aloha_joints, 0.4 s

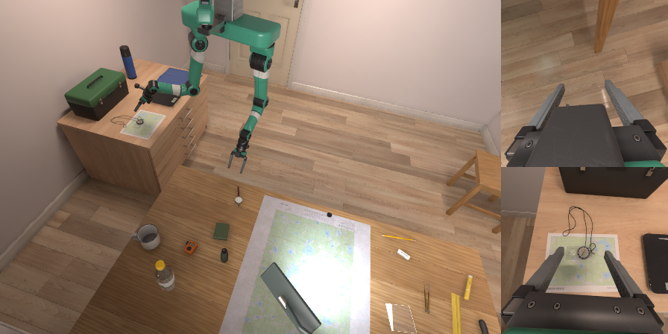R joints 43 5 105 157 79 37, 237 -544 777, 9 -60 -79, -99 -15 -1, 80. L joints 0 -20 81 0 -33 0, 238 199 572, 48 0 -88, 0 -100 0, 80. Torso joints 306. Base. Camera 1284 737 1938, -61 -25 -75, -45 89 7
[-0.001, -0.343, 1.422, 0.000, -0.579, 0.001, 1.00, 0.748, 0.083, 1.825, 2.745, 1.378, 0.650, 1.00, 0.306, 0.000, 0.000, 0.000]

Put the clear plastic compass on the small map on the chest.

done
